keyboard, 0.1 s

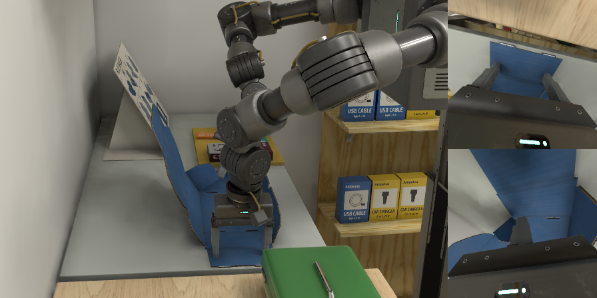R 0 591 1492, -40 85 -33, 91 40 -7, 0. L 41 619 1147, -2 99 17, -100 0 -9, 90. Camera 1515, 0 33 94, 100 -1 0

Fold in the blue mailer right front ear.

R> d13 w17 k1 q1 l2
